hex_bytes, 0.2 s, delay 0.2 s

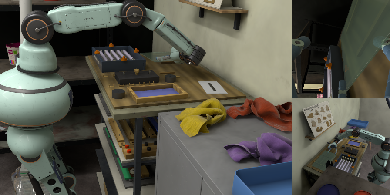R 133 410 1672, -40 19 90, -15 95 -27, 122, tips 0 -69 146, 60 35 147, -58 38 147. Base. Camera 495, 1 37 93, 100 -3 0

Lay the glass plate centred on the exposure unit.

7DD80B7E27EB7257CF2718008008007FA7F27F9800800800800800800
